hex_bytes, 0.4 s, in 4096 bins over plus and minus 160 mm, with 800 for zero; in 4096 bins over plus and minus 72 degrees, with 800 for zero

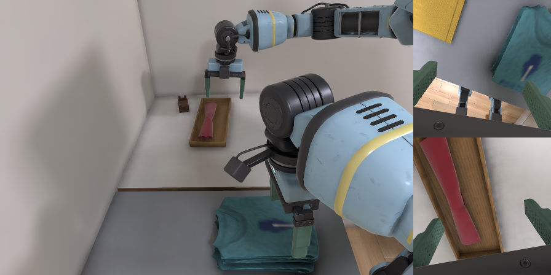R 20 542 1070, -7 100 1, 99 7 -12, 104. L 96 427 387, 0 100 0, -11 0 99, 110. Base. Camera 656, -4 56 83, 100 8 0

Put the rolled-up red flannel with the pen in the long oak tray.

819A7F5CB800800800001800800800800800800000800800800
